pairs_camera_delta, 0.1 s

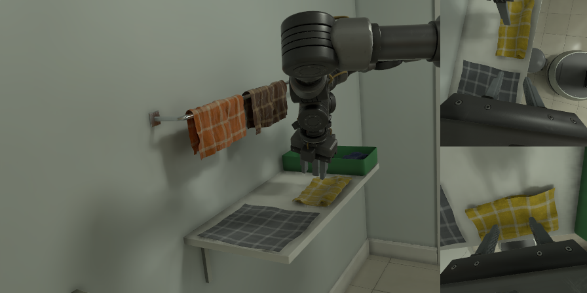R 315 70 1454, 5 96 27, 50 -26 83, 63. L 254 67 1247, 14 73 67, 83 29 -48, 42. Base. Camera 1339, -12 -97 -23

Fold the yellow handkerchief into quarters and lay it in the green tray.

R: position x=+2 y=+8 z=+1 rotation rx=-0.2 ry=-0.3 rz=-0.8 | L: position x=+0 y=+0 z=+0 | base forward=+0 left=+0 turn_left=+0.0
